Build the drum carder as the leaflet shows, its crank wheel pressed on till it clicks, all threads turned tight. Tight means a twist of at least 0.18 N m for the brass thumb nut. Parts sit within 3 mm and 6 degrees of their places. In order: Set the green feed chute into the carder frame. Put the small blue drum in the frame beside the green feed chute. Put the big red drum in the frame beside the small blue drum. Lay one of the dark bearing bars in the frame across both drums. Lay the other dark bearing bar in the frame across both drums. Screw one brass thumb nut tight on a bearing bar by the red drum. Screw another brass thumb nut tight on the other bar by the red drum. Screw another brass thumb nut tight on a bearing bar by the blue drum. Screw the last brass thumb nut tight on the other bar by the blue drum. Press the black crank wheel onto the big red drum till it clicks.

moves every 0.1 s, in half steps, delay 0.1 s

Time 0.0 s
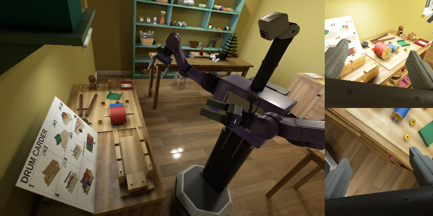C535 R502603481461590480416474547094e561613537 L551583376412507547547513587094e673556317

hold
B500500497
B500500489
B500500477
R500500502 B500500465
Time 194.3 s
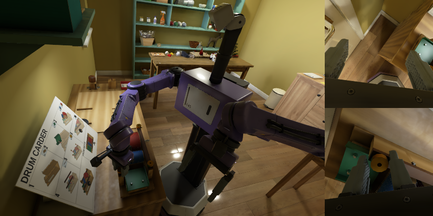C535 R477651343500600501413500550034e480604426 L536604308463587467433500574094e639572320

R500500500498374498500e498492502
R500498500500372500500
R500500500500372500500
R500498500500372500500
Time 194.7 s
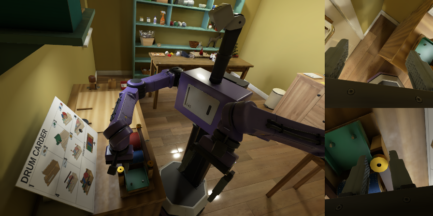C535 R477651343501600500403501474034e480601426 L536604308463587467433500574094e639572320

R500500500500372498500
R500500500500372498500
R500500500498380498500
R500500500498416500500
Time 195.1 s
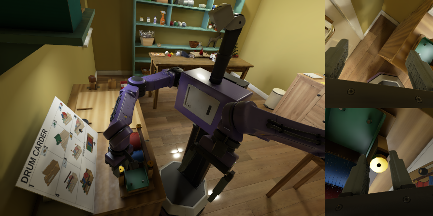C535 R477651343501600501450501413034e480598426 L536604308463587467433500574094e639572320

hold
R500498500500488500500
hold
hold
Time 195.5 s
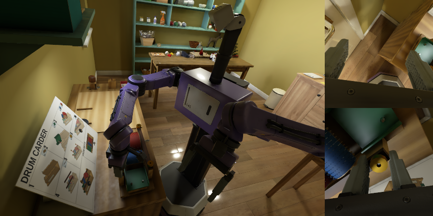C535 R477651343500600500485500401034e480597426 L536604308463587467433500574094e639572320

R500500502500544500486
R500500502500588500500
R500500502500620500500e500518500 Le500498500
R500500500502626500500
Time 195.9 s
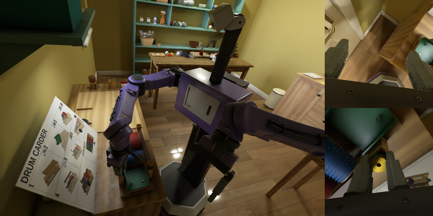C535 R477651343501600500464500407025e480597426 L536604308463587467433500574094e639572320

R500500500502628500500
R500500500500628500494
R500500500500628502500
R500500500500628500500
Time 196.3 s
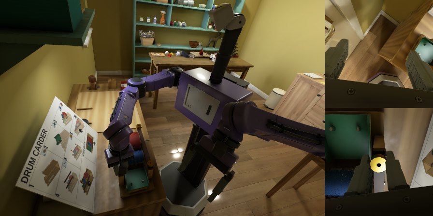C535 R476651342501600501409501460025e480600426 L536604308463587467433500574094e639572320

R500500500502630500500e504522500
R500500500500630500500
R500500502502628500500
R500500500500628500500
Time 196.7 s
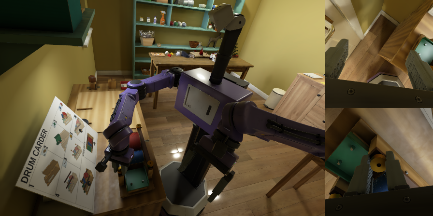C535 R476651342501600500407501537024e480604426 L536604308463587467433500574094e639572320

R502500500502628502500
R502500500502628502500
R502500500502628500500
R502500500500628500500
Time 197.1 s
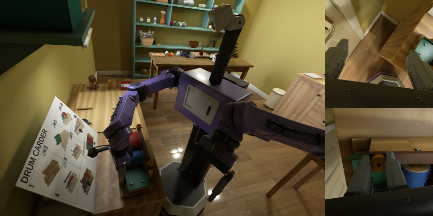C535 R476651343500600500461500592024e481606425 L536604308463587467433500574094e639572320

R502500500500628500500e508526494
R502500500502628500500
R502500500502630500500
R502500500500622500500
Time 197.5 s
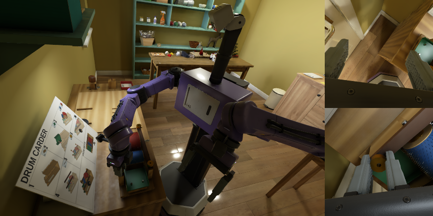C535 R476651343500600500538499593024e482610425 L536604308463587467433500574094e639572320

R502500500500584500500
R502500500500542500500
hold
hold
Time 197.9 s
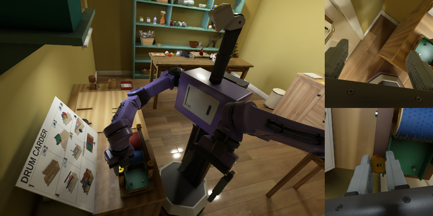C535 R476651343501600500581499559024e483613424 L536604308463587467433500574094e639572320

hold
R502500500500510500492
R502500500500520500500
R502500500500526500500
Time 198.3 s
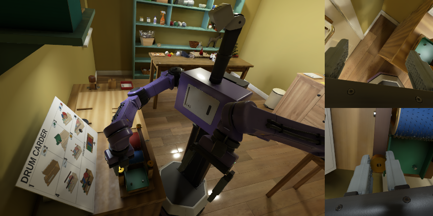C535 R476651343500600500583499556024e483613424 L536604308463587467433500574094e639572320

R502500500500526500500
R502500500500518500500
hold
R502500500500506500500
